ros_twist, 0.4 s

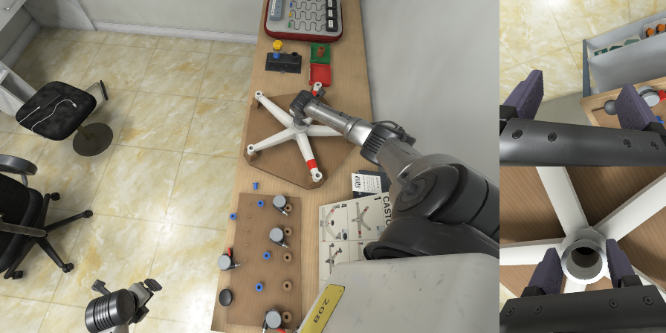R 380 -654 128, 0 -37 -93, -100 -2 0, 57. L 393 217 168, 0 0 -100, 0 -100 0, 94. Base. Head -52 66. Camera 197 -47 951, 25 -32 -91, -79 -62 0

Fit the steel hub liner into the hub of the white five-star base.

right_twist: {linear: {x: -0.001, y: -0.001, z: -0.041}, angular: {x: 0.00, y: 0.00, z: 0.00}}
right_gripper: {position: 0.047}
left_twist: {linear: {x: 0.000, y: 0.000, z: 0.000}, angular: {x: 0.00, y: 0.00, z: 0.00}}
left_gripper: {position: 0.094}
cmd_vel: {linear: {x: 0.000, y: 0.000}, angular: {z: 0.000}}
head: {pan: 0.00, tilt: 0.00}
